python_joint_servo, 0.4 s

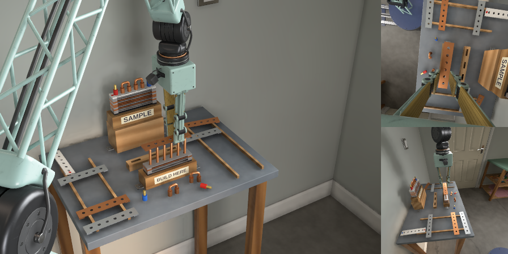R joints 48 47 103 0 30 43, 553 -574 961, 0 0 -100, 100 0 0, 31. Torso joints 245. Base. Camera -597 18 1795, 74 -41 -53, -49 -87 -1
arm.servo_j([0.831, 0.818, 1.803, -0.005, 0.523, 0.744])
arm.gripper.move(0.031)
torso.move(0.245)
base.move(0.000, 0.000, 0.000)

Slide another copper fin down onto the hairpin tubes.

arm.servo_j([0.832, 0.855, 1.791, -0.006, 0.507, 0.743])
arm.gripper.move(0.022)
